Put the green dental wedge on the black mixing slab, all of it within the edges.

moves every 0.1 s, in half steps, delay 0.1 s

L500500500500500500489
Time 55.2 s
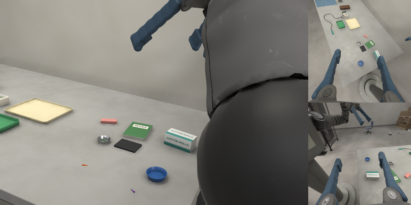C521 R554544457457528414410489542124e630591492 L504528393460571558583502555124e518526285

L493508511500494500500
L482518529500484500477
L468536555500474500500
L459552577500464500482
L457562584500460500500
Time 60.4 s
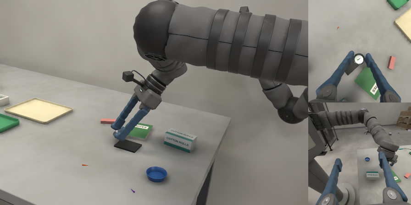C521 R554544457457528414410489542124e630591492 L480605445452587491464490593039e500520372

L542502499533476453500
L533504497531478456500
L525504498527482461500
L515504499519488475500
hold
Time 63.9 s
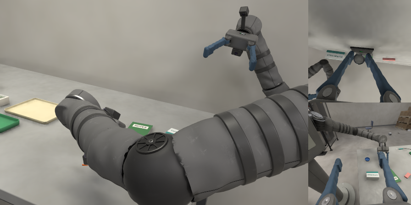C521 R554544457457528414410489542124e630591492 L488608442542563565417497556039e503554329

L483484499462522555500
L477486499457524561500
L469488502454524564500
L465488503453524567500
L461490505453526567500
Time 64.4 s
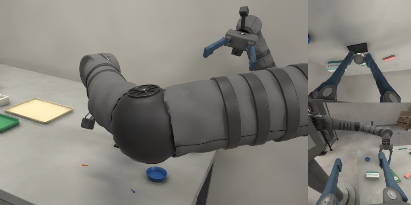C521 R554544457457528414410489542124e630591492 L484605442519590539431484571039e498540340

L458492506454526569500
L455496505453526567500
L454498507455526566500
L454500507455524566500
L454502507455524568500e519446607
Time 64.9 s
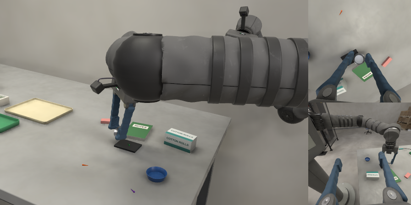C521 R554544457457528414410489542124e630591492 L477604443483598510452483586039e497529354

L455506509455524568500
L458510508456524563500
L465516508460522556500
L475522506467518547500
L485526505479512530500
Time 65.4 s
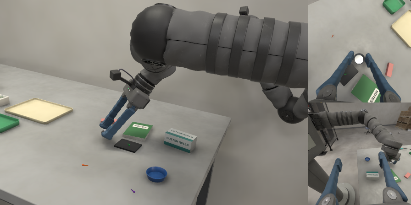C521 R554544457457528414410489542124e630591492 L467606445439578487474496597039e503521379

L494530502
L498524501
L500518500
hold
L502506499500500500500
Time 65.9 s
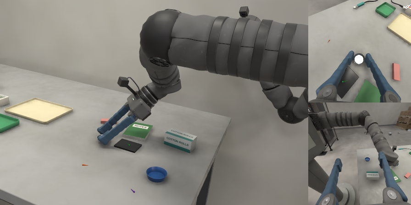C521 R554544457457528414410489542124e630591492 L466610445431571485478500598039e504523383

hold
hold
hold
L500500500500500500519
hold
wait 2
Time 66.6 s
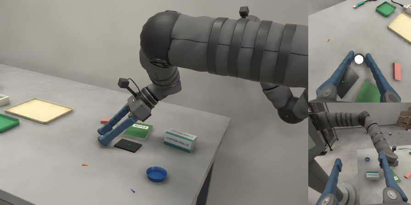C521 R554544457457528414410489542124e630591492 L466611445431571485478500598039e504524383

hold
hold
L502490499
L506472500
L520440504501500496500
L537408509504500486500
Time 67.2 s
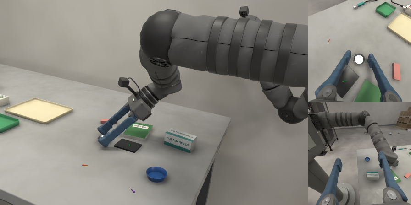C521 R554544457457528414410489542124e630591492 L466608445431571485479500598058e504521382

L553384512505500477500
L566378514506500468500
L570390514506500466500
L564416514506500468500
L550446511504500475500
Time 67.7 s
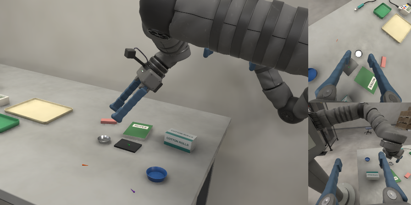C521 R554544457457528414410489542124e630591492 L478587448444582488479500598058e503506376

L527472506
hold
hold
hold
hold
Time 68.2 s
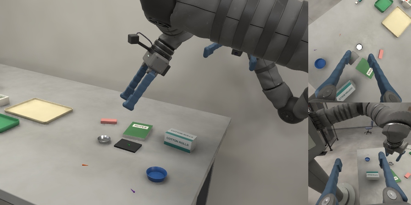C521 R554544457457528414410489542124e630591492 L482581449451587490479500598058e503505375

hold
hold
hold
hold
hold
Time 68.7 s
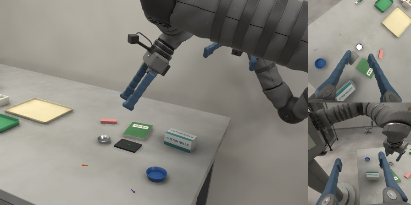C521 R554544457457528414410489542124e630591492 L482581449451587490479500598058e503505375

hold
hold
hold
hold
hold
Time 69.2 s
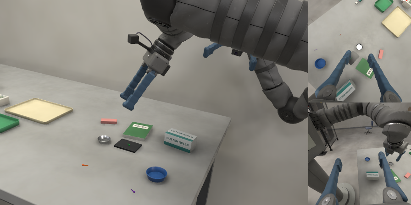C521 R554544457457528414410489542124e630591492 L482581449451587490479500598058e503505375

done
